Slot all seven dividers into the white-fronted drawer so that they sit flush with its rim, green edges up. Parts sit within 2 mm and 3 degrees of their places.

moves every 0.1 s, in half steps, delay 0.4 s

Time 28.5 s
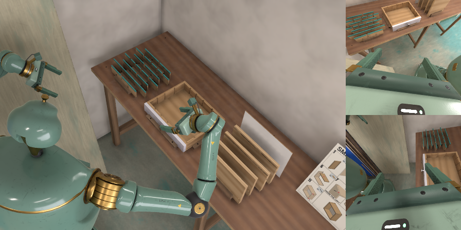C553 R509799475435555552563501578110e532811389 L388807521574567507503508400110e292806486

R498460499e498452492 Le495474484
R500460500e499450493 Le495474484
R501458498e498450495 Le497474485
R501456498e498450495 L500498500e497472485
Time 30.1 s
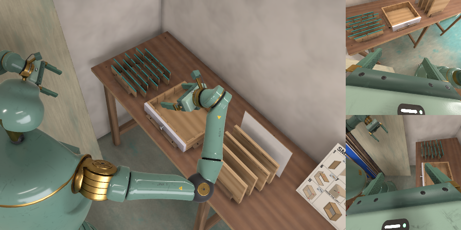C553 R509762475435555552563501578110e531768385 L388807521574567507503508400110e291784473

R498474499e500468496 L500498500e502482492
R500478500e499474497 Le503486495
R500480500e501478498 Le500488496
R500482500e501482498 L500496500e500490496
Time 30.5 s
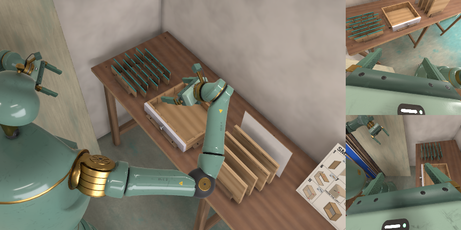C553 R509755475435555553563501578110e530759384 L388807520574567507503508400110e291778471

R501486498e501486498 Le499492497
Re501488498
R498496499
hold
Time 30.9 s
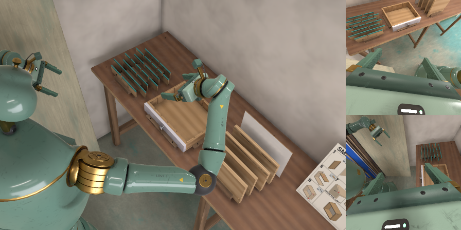C553 R509751476435555553563501577110e530754384 L388807521573567508503508400110e292775470

hold
hold
B501500499
B502500497
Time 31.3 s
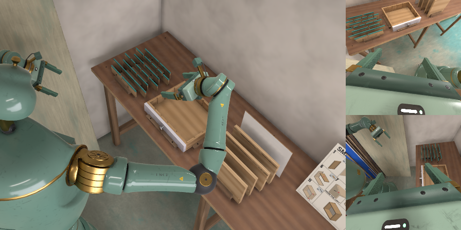C553 R509750476435555552563501578110e530753383 L388807521573567508503508400110e292775470

B504500494
B507500491
B509500488
B510500486
B512500483
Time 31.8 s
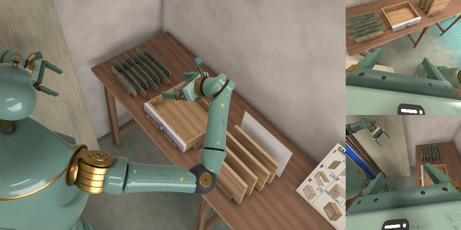C553 R510750475436555553564501577110e531753383 L390807521574567507502508400110e293775472

B514499480
B516499477
B518500475
B520500473
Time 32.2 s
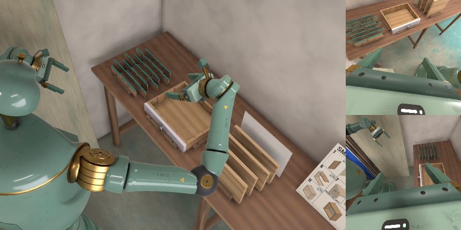C553 R515750474438555556567501574110e532753381 L397807526574567504498508400110e298775481

B521499471
B522499469
B524499466
B526499464
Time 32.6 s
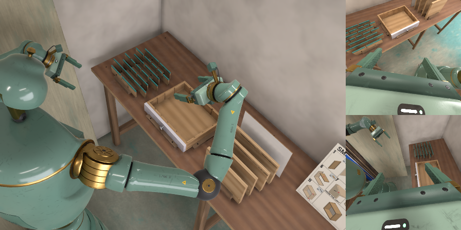C553 R524750472442555561573501569110e533753378 L410807533574567498490508401110e308775495

L500500500498500499500 B526499463
B527499462
R499498497 B529499460
B530498459
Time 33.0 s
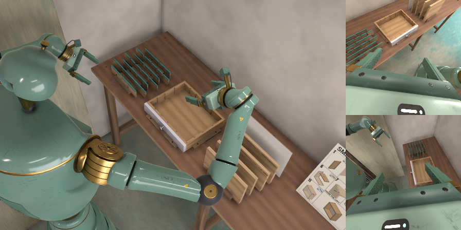C553 R536750468449555566580501561110e535753373 L429807540573567490480508402110e323775513

B530498458
B531499457
B531499457
B531498457
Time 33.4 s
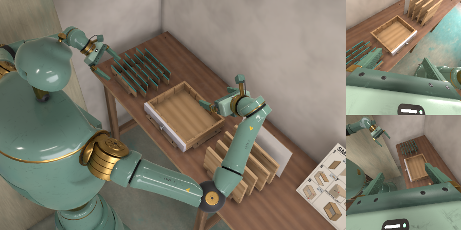C553 R549750462458555572586501550110e537752368 L451807546572567481468507406110e343775533

B531498456
B531499456
B531499456
B532498456
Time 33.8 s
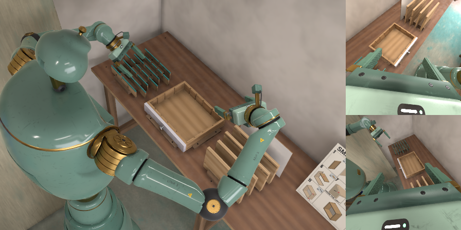C553 R562750453468555577592501538110e538752362 L477807550569567471456507411110e368775551

B531498457
B530499458
B530499459
B529499460
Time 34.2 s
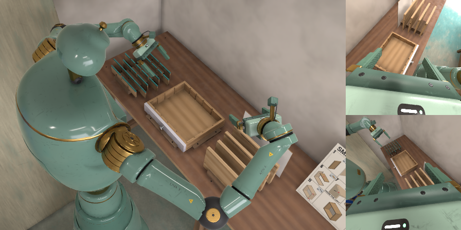C553 R574750443478555581597501525110e538752355 L503807550564567462444507418110e396775566

B528499461
B527498462
B526499464
B525499465
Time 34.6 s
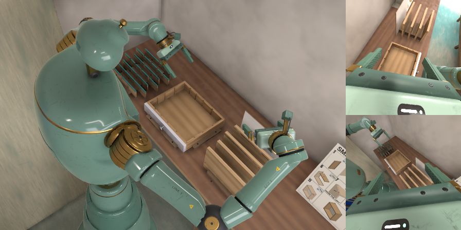C553 R585750431489555583599501513110e537752349 L528807547559567454434507426110e423775577

B523499468
B521499470
B520499472
B519500474
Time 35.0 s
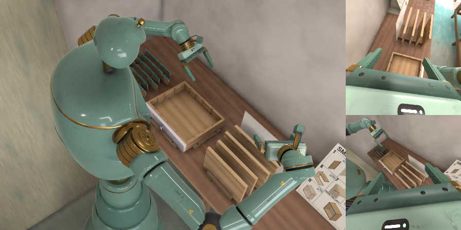C553 R592750420499555584600501501110e535752344 L549807541553567448426507434110e448775583

B517500476
B515499479
B513499482
B511500485
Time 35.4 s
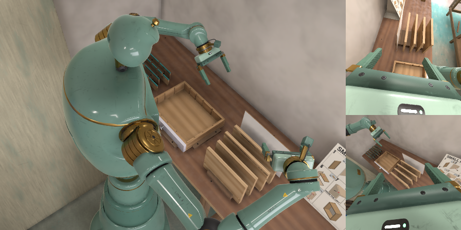C553 R597750410506555583600501492110e534752340 L565807535548567444420507441110e468775586

B510500486
B508500489
B505500493
B503500496
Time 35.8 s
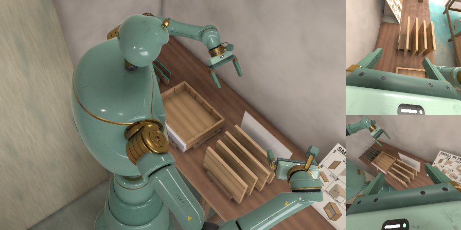C553 R600750404511555583599501487110e533752338 L575807531545567441417507445110e482775587

hold
hold
hold
hold
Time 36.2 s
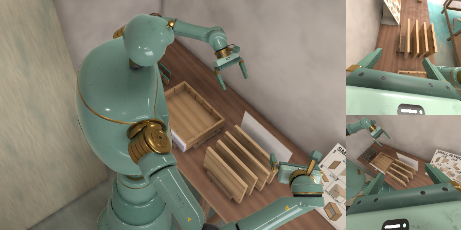C553 R601750402513555583599501484110e532752337 L580807529543567440415507447110e487775587

hold
L499498497498500499500
L501496494495498497500
L502492488490498497500
L504488481485496494500e494506499
L506484478479494493500e489508499
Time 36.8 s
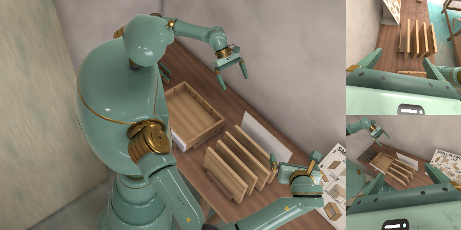C553 R601750402513555583599501484110e532752337 L580807529543567440415507447110e487775587

L505480475473492492500e486512497
L509474475467488489500e481516496
L512470479463482488500e478518494
L513466485458478488500e474520492
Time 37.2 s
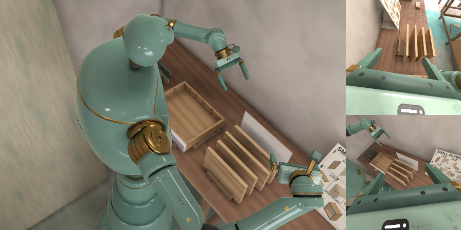C553 R601750402513555583599501484110e532753337 L580805525547560435417505445110e486777586

L515464497456474489500e473520492
L518464513452466491500e468522491
L518468526450460495500e466524490
L517476547449454497500e463524488
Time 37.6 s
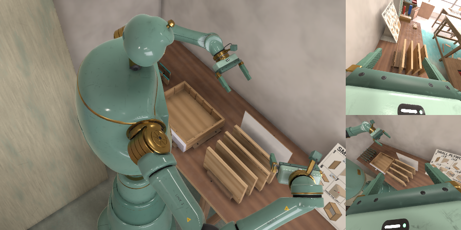C553 R601750402513555583599501484110e532752337 L583799520559538429424496435110e481780585

L514490565450448499500e461522487
L507506582451444505500e458522485
L500528598455438511500e455520486
L485546609456434517500e455516486
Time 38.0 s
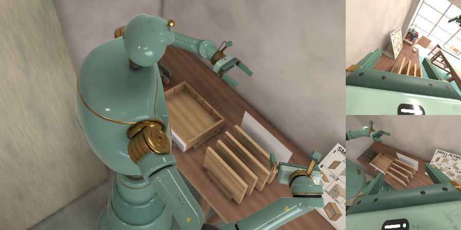C553 R601750402513555583599501484110e532753337 L587792525579510439443473422110e474784584

L468570615461432524500e453514485
L447588615465432529500e452512484
L428600608470432533500e453510485
L407608599476434539500e455508486
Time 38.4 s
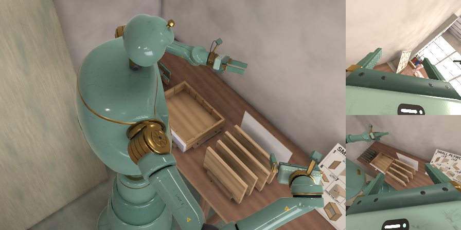C553 R601750402513555583599501484110e532752337 L588796544598500479482442420110e465788581

L390610585483438543500e455504486
L375606572487442548500e456502484
L365596557489446549500e458500485
L359584542493452549500e462500486
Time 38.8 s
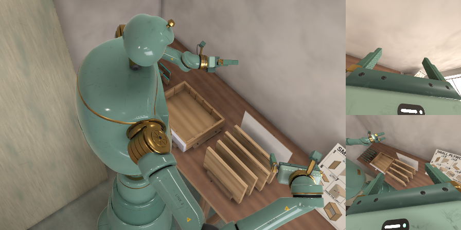C553 R601750402513555583599501484110e532753337 L574816569594524526535427441110e454789578

L359570531496458548500e464498487
L366556521499466547500e468496487
L375542515500472546500e470496488
L387530505500476541500e475498488
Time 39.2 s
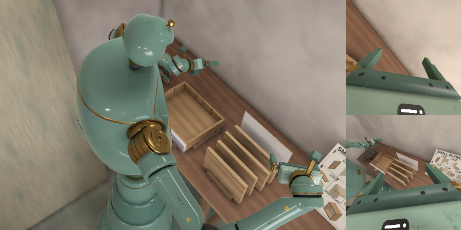C553 R601750402513555583599501484110e532753337 L545838583562556556577443472110e444788576

L401520501500480537500e478498490
L417514501500486532500e480498491
L433508501500490528500e484498491
L449502501500492521500e490498494
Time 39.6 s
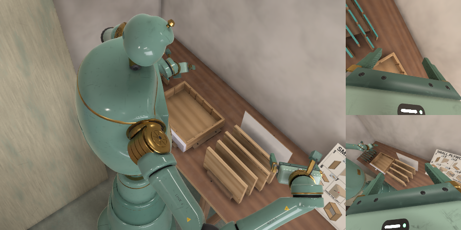C553 R601750402513555583599501484110e532752337 L516849587525571565596473493110e437786574

L466500499501494514500e493500496
L482500499e497502496
hold
hold
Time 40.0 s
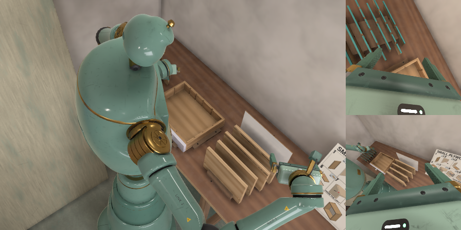C553 R601750402513555583599501484110e532752337 L499851588502574567600495502110e433785573

L498502503500498500460
L490506510499494502460
L480510519499490502460
L469514531500484500460
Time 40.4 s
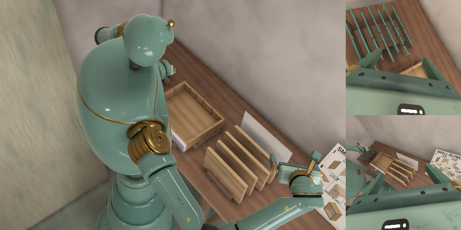C553 R601750402513555583599501484110e532752337 L495851587497574567600500504110e433785573

L459520541500478500460
L452524549499474502483
L447526553499470502500
L444528555499468502500
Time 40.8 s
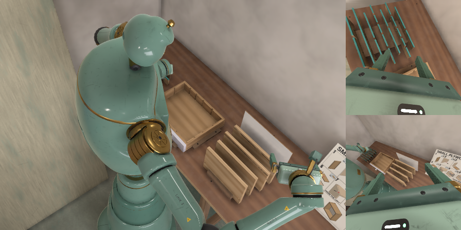C553 R601750402513555583599501484110e532752337 L492853591493574566599500510054e431784573

L444530555499468502500
L444532555497470501500
L445534554497470501500
L452534549500474500500
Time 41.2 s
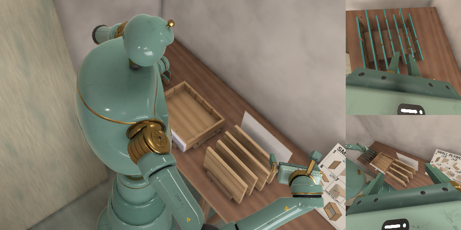C553 R601750402513555583599501484110e532752337 L481859602478574563595501531022e430782573

L460532539500478500500
L470524529500482500500
L478518522500488500500
L489510512500494500500
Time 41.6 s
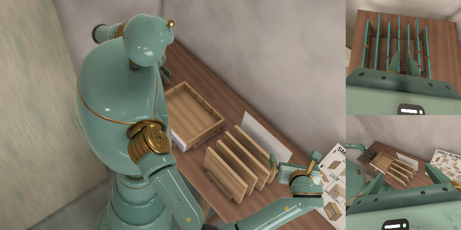C553 R601750402513555583599501484110e532752337 L468866614463575555585503553022e431783574

hold
hold
L499500497
hold
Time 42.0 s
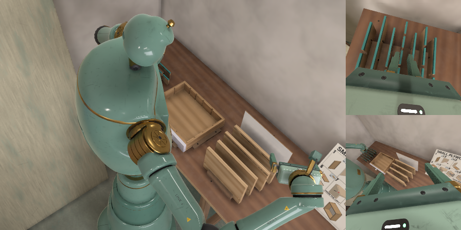C553 R601750402513555583599501484110e532752337 L462872620457575550578503563022e433784574

hold
hold
hold
L495512502
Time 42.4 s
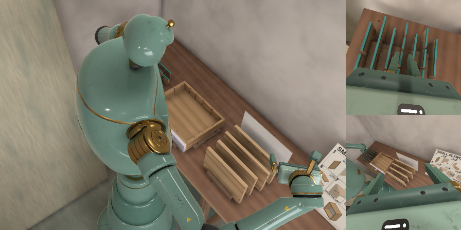C553 R601750402513555583599501484110e532752337 L462872620457575550578503563022e433785573

L491526504
L493534505502500501500
L495538504
L496534503500500500500
L498526499
L500516500
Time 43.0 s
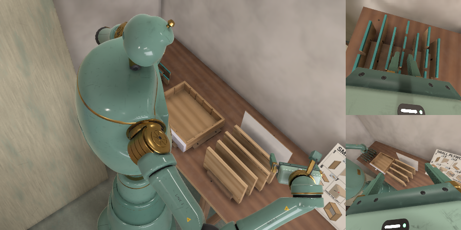C553 R601750402513555583599501484110e532752337 L460876620457575550578503563022e435787572

L500506500
hold
L500500500500500500478
hold
